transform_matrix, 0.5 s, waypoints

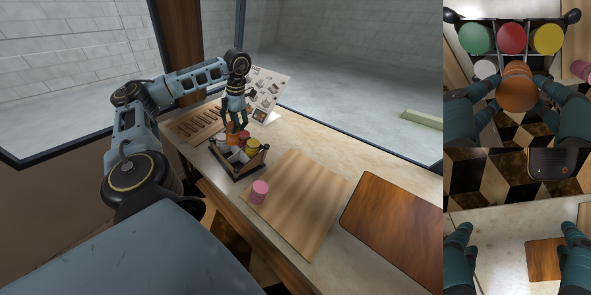R 342 -328 334, 0 0 -100, 0 100 0, 112, tips 19 -66 131, 19 66 131, -19 66 131, -19 -66 131. L 403 425 212, 0 -1 -100, -7 -100 1, 38, tips 19 27 130, 19 -27 131, -19 -27 131, -19 27 131. Base. Head 55 45. Camera 98 68 561, 40 58 -71, 82 -57 0
right matrix: -1.000 -0.001 -0.002 0.342 -0.001 1.000 0.002 -0.328 0.002 0.002 -1.000 0.334; gripper: 0.112; thumb: 0.019 -0.066 0.131; index: 0.019 0.066 0.131; middle: -0.019 0.066 0.131; ring: -0.019 -0.066 0.131
left matrix: 0.997 -0.075 -0.002 0.403 -0.075 -0.997 -0.015 0.425 -0.001 0.015 -1.000 0.212; gripper: 0.038; thumb: 0.019 0.027 0.130; index: 0.019 -0.027 0.131; middle: -0.019 -0.027 0.131; ring: -0.019 0.027 0.131
base: 0.000 0.000 0.000
head: 0.961 0.786

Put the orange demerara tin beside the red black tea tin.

right matrix: -1.000 0.000 -0.001 0.342 0.000 1.000 0.002 -0.328 0.001 0.002 -1.000 0.334
left matrix: 0.998 -0.068 -0.013 0.399 -0.068 -0.998 -0.003 0.435 -0.013 0.004 -1.000 0.151; gripper: 0.023; thumb: 0.018 0.016 0.128; index: 0.019 -0.008 0.125; middle: -0.019 -0.008 0.125; ring: -0.019 0.009 0.125
